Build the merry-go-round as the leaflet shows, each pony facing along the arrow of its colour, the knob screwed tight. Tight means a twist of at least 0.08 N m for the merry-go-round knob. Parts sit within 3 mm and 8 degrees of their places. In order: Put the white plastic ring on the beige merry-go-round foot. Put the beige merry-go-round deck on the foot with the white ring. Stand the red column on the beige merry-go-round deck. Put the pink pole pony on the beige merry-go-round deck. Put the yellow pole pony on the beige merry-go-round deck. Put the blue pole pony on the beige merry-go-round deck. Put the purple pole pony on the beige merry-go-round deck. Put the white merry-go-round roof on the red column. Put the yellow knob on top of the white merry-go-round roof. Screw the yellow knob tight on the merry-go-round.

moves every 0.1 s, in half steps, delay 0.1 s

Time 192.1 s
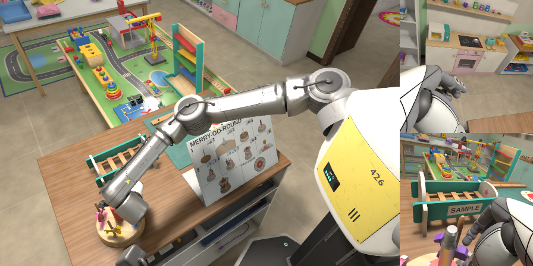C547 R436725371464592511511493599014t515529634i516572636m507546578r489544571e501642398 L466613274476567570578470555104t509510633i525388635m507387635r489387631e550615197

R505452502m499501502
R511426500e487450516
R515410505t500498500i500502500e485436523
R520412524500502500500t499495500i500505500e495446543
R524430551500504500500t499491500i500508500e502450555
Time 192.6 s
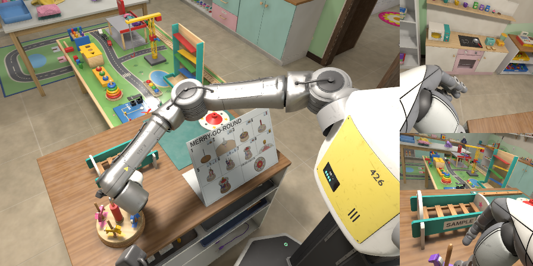C547 R439707373463592511511493599017t515528634i517574636m506547580r489544571e499629407 L466613273476567570578470555104t509510633i525388635m507387635r489387631e550615197

R523458581499508498500t499492500i500508500e507448562
R522482603497510499500e518468575
R525494610498510501500e528484584
R530498611498510501500e530484578
R535498609498510501500e537488580
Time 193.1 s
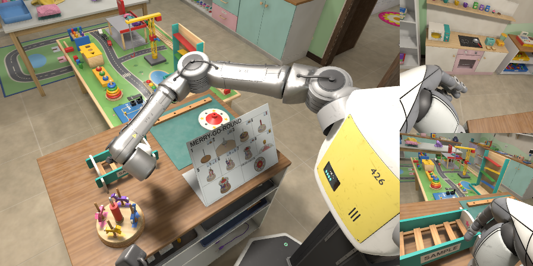C547 R445701398463592512519495598029t514520634i517582636m506547580r489544571e505620428 L466613274476567570578470555104t509510633i525388635m507387635r489387631e550615197

R537496606498510501500e540488577
R540498605498510501500
R543500601498512501500
R545502600498512501500
R549504599500510500500
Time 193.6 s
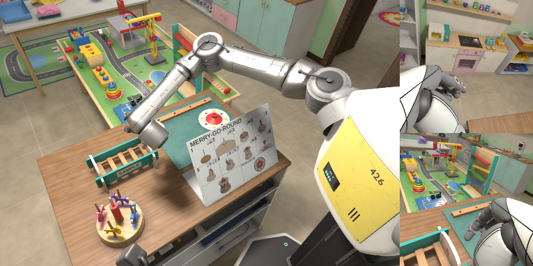C547 R456701427463592514528497596029t514520634i517582636m506547580r489544571e517615450 L466613274476567570578470555104t509510633i525388635m507387635r489387631e550615197

R553504598500510500500
R557504594498510501500
R561506592498512501500
R562508590501512502500
R566510588501510502500
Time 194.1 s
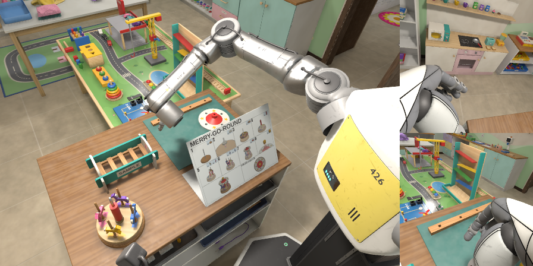C547 R471703453463591517538499593029t514520634i517582636m506547580r489544571e533610465 L466613274476567570578470555104t509510633i525388635m507387635r489387631e550616197

R569510585498510501500
R572510582498510501500
R573512579500510500500
R576512576501512502500
R580514574501512502500
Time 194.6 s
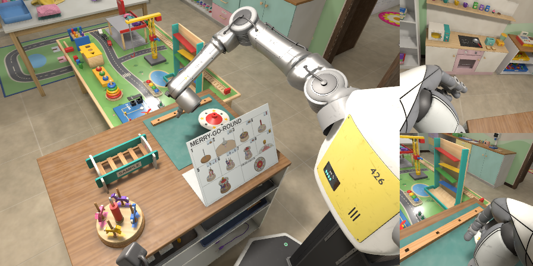C547 R490707476463591519547500588029t514520634i517582636m506547580r489544571e549605475 L466613274476567570578470555104t509510633i525388635m507387635r489387631e550616198

R583516571500510500500
R584516568500510500500
R587518565500510500500
R588520561500510500500
R589522558501510502500
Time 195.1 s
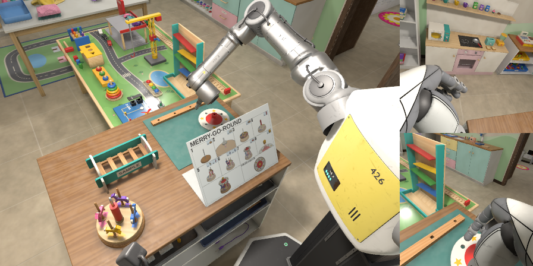C547 R512713495465591523555500584029t514520634i517582636m506547580r489544571e562600479 L466613274476567570578470555104t509510633i525388635m507387635r489387631e550616198

R587528552503510501500
R577546533502508499500
R561560513
R540558498500504500500
R520544490500502500500
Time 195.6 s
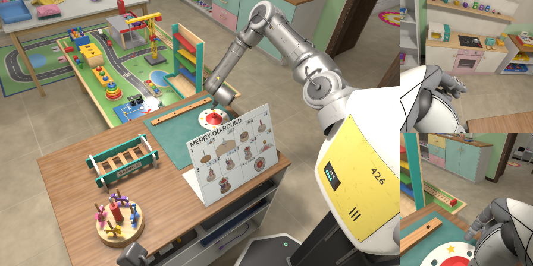C547 R530726503465590525560500580029t514520634i517582636m506547580r489544571e564605481 L466613274476567570578470555104t509510633i525388635m507387635r489387631e550616198

R507520491
R504504494
hold
hold
hold
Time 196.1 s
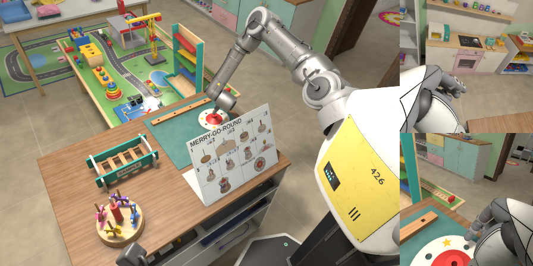C547 R531729502466590526560500580029t514520634i517582636m506547580r489544571e563607480 L466613274476567570578470555104t509510633i525388635m507387635r489387631e550616198

hold
R501496497
R500496496
hold
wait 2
R500512500
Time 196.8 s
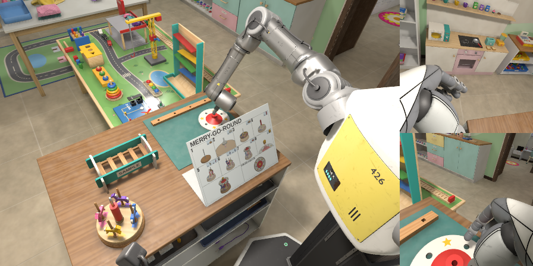C547 R530729502466590526560500580029t514520634i517582636m506547580r489544571e563607480 L466613274476567570578470555104t509510633i525388635m507387635r489387631e550616198

R496526501
R495536504
R493538505
R494534502
R496524501e482526492
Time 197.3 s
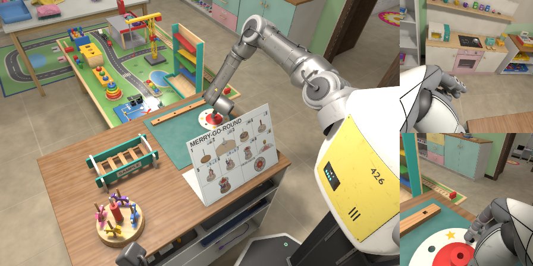C547 R528739503466590525560500580029t514520634i517582636m506547580r489544571e559616479 L466613274476567570578470555104t509510633i525388635m507387635r489387631e550616198

R500512500e487514494
Re492506497
hold
Rt501503500i500498500
Rt501506500i499495500
hold
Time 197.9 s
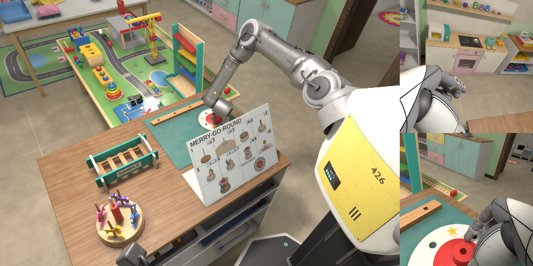C547 R528741503466590526560500580027t514521634i517581636m506547580r489544571e558617479 L466613274476567570578470555104t509510633i525388635m507387635r489387631e550615197

Rt501504500i500495500
Rt501504500i500494500
Ri500494500
Rt501503500i500494500
Rt500499500i500494500
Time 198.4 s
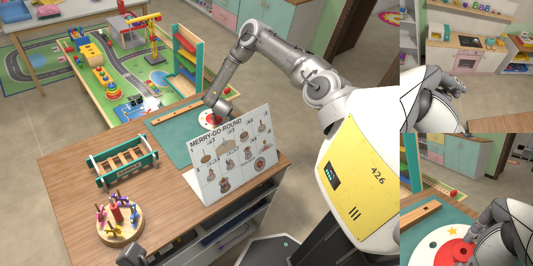C547 R528741503466590526560500580017t515527634i516573636m506547580r489544571e558617479 L466613274476567570578470555104t509510633i525388635m507387635r489387631e550615197

Ri500494500
Rt500504499i500495498
Rt501513497i501489496m500500498r500500498
Rt502521495i503483494m501500496r500500497
Rt502521494i503482494r500500497
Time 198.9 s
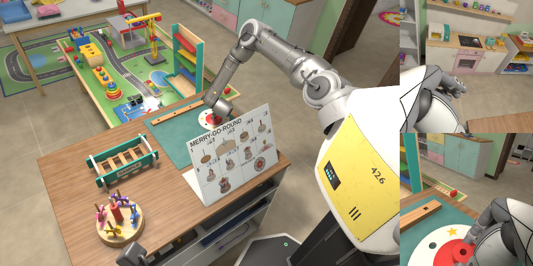C547 R528741503466590525560500580014t515528634i516569635m506547579r489544570e558617479 L466613274476567570578470555104t509510633i525388635m507387635r489387631e550615198

Rt502520495i503482494m500500497r500500497
Rt502520495i503481494m500500497r500500497
Rt502519495m500500497r500500497
Rt501519495m500500497r500500497
Rt501519494m500500497r500501497
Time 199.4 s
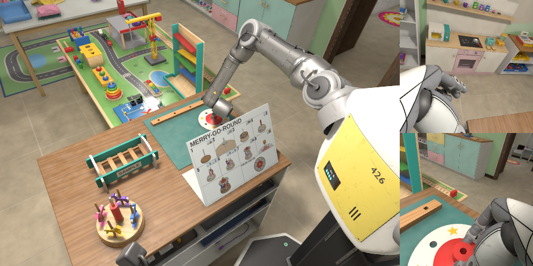C547 R528741503466590526560500580013t515529634i518569635m507547574r489544565e558617479 L466613274476567570578470555104t509510633i525388635m507387635r489387631e550615197

Rt502519494m500500497r500501497
Rt502519494m500500497r500501497
Rt502519495m500500497r500501498
Rt502519495m500501498
R504494499t502519495m500501498r500502499
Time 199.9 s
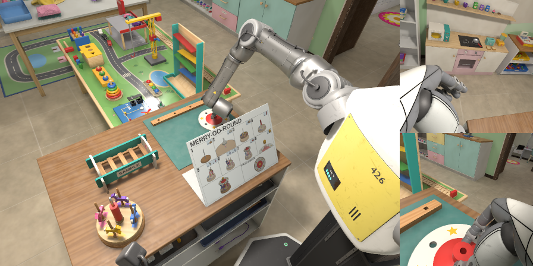C547 R528741503466590526560500580013t515529634i518570635m507547569r489545561e558617479 L466613274476567570578470555104t509510633i525388635m507387635r489387631e550615197

Rt502519495
Rt502519494
Rt502519494
Rt502519494
R502490499t502519495
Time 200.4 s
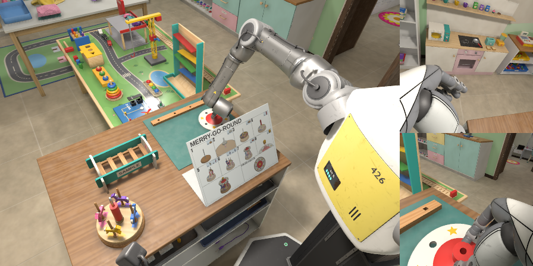C547 R528740503466590526560500580013t515529634i518569635m507548567r489547560e558617479 L466613274476567570578470555104t509510633i525388635m507387635r489387631e550615197

R502478499t502519495
R501468497t502519495
R503466497t502519495
R504476499t502519495
R504488499t503520495
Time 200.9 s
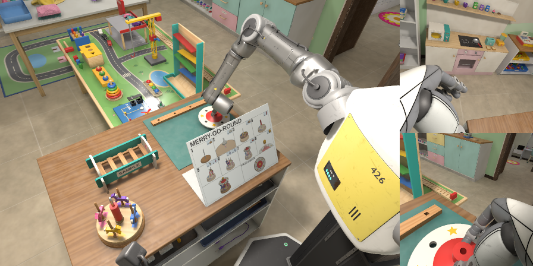C547 R528735503466590526560500580014t515529634i518569635m507548567r489547560e560612480 L466613274476567570578470555104t509510633i525388635m507387635r489387631e550615197

Rt503520495i502481494
Rt503520494
Rt503519494
R497484499
R490464497
